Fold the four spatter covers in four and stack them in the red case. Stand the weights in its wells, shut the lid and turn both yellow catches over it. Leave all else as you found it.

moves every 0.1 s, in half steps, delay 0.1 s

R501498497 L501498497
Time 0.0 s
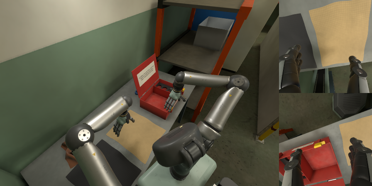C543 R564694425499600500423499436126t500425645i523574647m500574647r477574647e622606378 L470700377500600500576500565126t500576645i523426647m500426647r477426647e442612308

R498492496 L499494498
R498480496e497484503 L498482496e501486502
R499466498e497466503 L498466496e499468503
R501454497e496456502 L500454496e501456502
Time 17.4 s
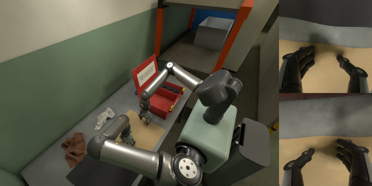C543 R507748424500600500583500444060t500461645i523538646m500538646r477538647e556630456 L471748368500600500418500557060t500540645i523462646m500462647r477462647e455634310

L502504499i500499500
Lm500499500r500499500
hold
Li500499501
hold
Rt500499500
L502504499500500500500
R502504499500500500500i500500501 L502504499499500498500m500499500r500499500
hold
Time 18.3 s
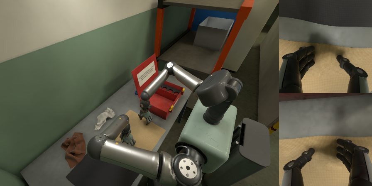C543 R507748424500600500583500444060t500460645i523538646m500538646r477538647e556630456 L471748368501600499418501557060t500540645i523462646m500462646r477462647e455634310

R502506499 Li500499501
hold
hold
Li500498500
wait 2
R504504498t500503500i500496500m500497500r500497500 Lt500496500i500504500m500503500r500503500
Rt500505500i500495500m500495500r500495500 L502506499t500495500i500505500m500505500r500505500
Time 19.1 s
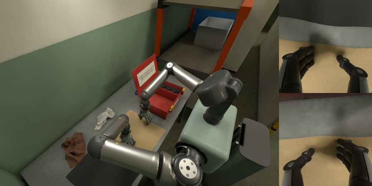C543 R507748424501600500583499444060t500460645i523538647m500538647r477538647e556630456 L471748368501600499418501557060t500540645i523462646m500462646r477462647e455634310

Ri500495500
R502506499t500505500i500495500m500495500r500495500 L501504497t500495500i500505500m500505500r500505500
Rt500505500i500495500m500495500r500495500 Lt500495500i500505500m500505500r500505500
Rt500505500i500495500m500495500r500495500 Lt500495500i500505500m500505500r500505500
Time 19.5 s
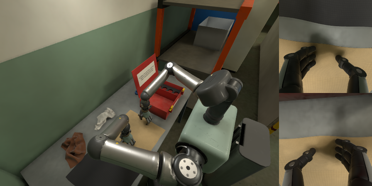C543 R507748424500600500583500444051t500465645i523533646m500533647r477533647e556630456 L471748368501600499418501557051t500536645i523467646m500467647r477467647e455634310

R502504499t500505500i500495500m500495500r500495500 L501506497t500495500i500505500m500505500r500505500
Rt500505500i500495500m500495500r500495500 Lt500495500i500504500m500505500r500505500
Rt500505500i500495500m500495500r500495500 Lt500495500i500504500m500505500r500505500
R504506498t500505500i500496500m500495500r500495500 Lt500495500i500504500m500505500r500505500
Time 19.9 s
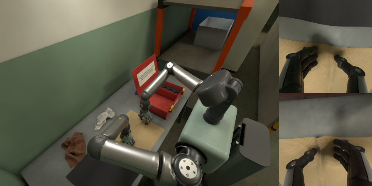C543 R507748424500600500583500444041t500469645i523528646m500528646r477528647e556630456 L471748368501600500418501557043t500532645i523472646m500472647r477472647e455634310

Rt500505500i500496500m500495500r500495500 L503504497t500495500i500504500m500505500r500505500
Rt500505500i500496500m500495500r500495500 Lt500495500i500504500m500505500r500505500
Rt500505500i500496500m500495500r500495500 Lt500495500i500504500m500505500r500505500
Rt500505500i500496500m500495500r500495500 L502506499t500495500i500504501m500505500r500505500
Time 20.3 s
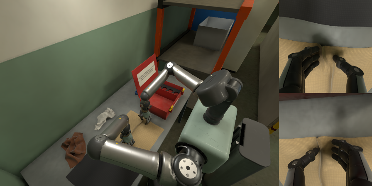C543 R507748424500600500583500444032t500473645i523524646m500522646r477522646e556630456 L471748368501600500418501557033t500528645i523476646m500477646r477478647e455634310

R504504500t500505500i500496500m500496500r500495500 Lt500495500i500504501m500505500r500505500
Rt500505500i500496500m500496500r500496500 Lt500495500i500504500m500505500r500505500
R504506498t500505500i500496500m500496500r500495500 L501504497t500495500i500504500m500505500r500505500
Rt500504500m500496500 Lt500496500i500504500m500505500r500505500
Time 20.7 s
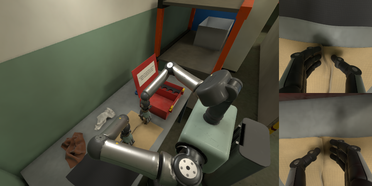C543 R507748424500600500583500444022t500478645i523519646m500518646r477518646e556630456 L471748368501600500418501557023t500523645i523481646m500483646r477483647e455634310

Rt500504500i500497500m500496500r500496500 L501506497t500496500i500504500m500505500r500505500
Rt500504500i500497500m500496500r500496500 Lt500496500i500504500m500505500r500505500
Rt500504500m500496500r500496500 Lt500496500i500504500m500505500r500505500
Rt500504501i500497501m500496501r500496501 L501504497t500496500m500505500r500505500
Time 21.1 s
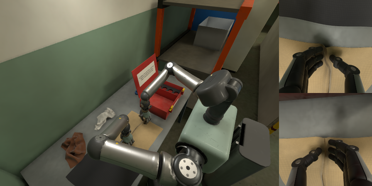C543 R507748424500600500583500444013t500482644i523516646m500513646r477513646e556631456 L471748368501600500418501557013t500519644i523486646m500488646r477488647e455634310

Ri500497501m500496501r500496501 Lt500496501i500503501m500505500r500505500
Rt500504501i500497501m500496501r500496501 Li500503501m500505500r500505500
Rt500505500i500496500m500495500r500495500 L499506498t500497501i500504501m500505500r500505500
R503506501t500505500i500495500m500494500r500494500 Lt500496500i500504500m500505500r500505500
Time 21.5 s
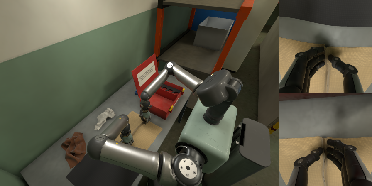C543 R507748424500600500583500444005t500486645i523512646m500509647r477508647e556630456 L471748368501600500418501557005t500515645i523490646m500492647r477494647e455634310

Rt500505500i500495500m500494500r500494500 L501506497t500495500i500505500m500505500r500505500
Rt500501500i500496500m500494500r500494500 Lt500499500i500505500m500501500r500505500
Ri500495500m500499499r500494499 L501506497i500505500
R504506500t500500499i500495500 Li500505500
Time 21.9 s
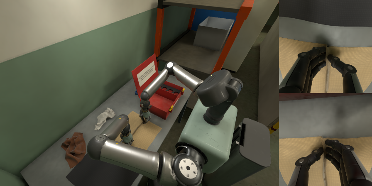C543 R507748424500600500583500444002t500487646i523507647m500506648r477504648e556630456 L471748368501600500418501557004t500514645i523494647m500493647r477499647e455634310

Ri500495500 L501504497i500506500
Ri500495500 Lt500495498i500502499m500504499r500503499
Rt500506498i500498499m500496499r500496499 Lt500484493i500507496m500509496r500508496
Rt500516493i500494497m500491497r500491496 L502506499t500475487i500511493m500514493r500513493
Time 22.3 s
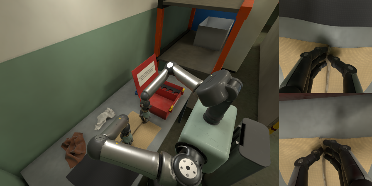C543 R507748424500600500583500444003t500486645i523502647m500507647r477502647e556630456 L471748368501600499418501557003t500514645i523497647m500494647r477500647e455634310

Rt500525487i500490494m500486494r500487493 Lt500473485i500512493m500515492r500513492
Rt500527485i500489494m500485493r500486492 L501504497
Lt500475486i500509496m500516493r500511494
R503506501
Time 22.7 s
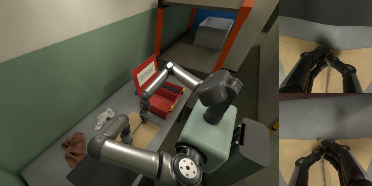C543 R507748424500600500583500444000t500489644i523497644m500507647r477500646e556630456 L471748369501600500418501557001t500512644i523501644m500493646r477503645e455634310

hold
Ri500496497 L500506496
hold
R504506500
Ri500497498
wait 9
L500504496
hold
L500506496
hold
hold
hold
hold
hold
hold
hold
R504496500 L500494496
R504484500 L500482496
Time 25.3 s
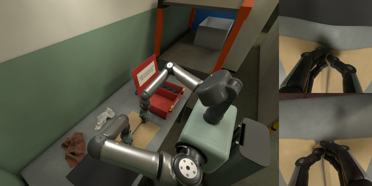C543 R507748424500600500583500444000t500489644i523495642m500507647r477500646e556630456 L471748368501600500418501557001t500512644i523502644m500493646r477503645e455634310

R504466500 L500466496
R505454502 L500454496i500504497
R507448501 L502448495i500501499
R505444502502502499500 L500444496
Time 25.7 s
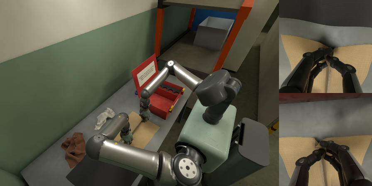C543 R507741423500600499583500444000t500490644i523494641m500508647r477499645e559625457 L471741368501600500418501557001t500511644i523509640m500492647r477503645e455629307

R503442503 L500442496499498503500
R503444503 L497442497
R502444504e510464498 L497442497e507460491
R501444506e508464494 L495442498
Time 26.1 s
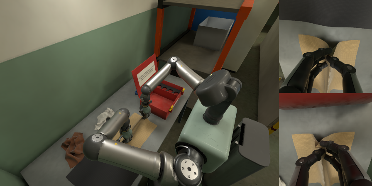C543 R507729423500600500582500443000t500490644i523494641m500508647r477499645e562618457 L471729369500600500417500556001t500511644i523508640m500492647r477503645e456621305

R499442507e511466495 L495444498
R499444507e511470495 L494444501
R497444508 L492442501
R497444508 L490444502
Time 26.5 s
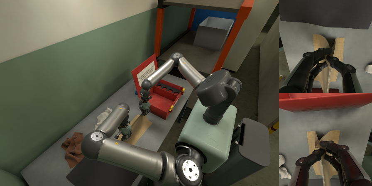C543 R506717424500600500582500443000t500490644i523494641m500508647r477499645e564610456 L470717370500600500417500557001t500511644i523508640m500492647r477503645e457614303

R492448512 L488448503
R487452514502502499500 L483452507501500502500
R480460519503502503500 L475458513502500504500
R472464525504502505500 L466464517502500506500
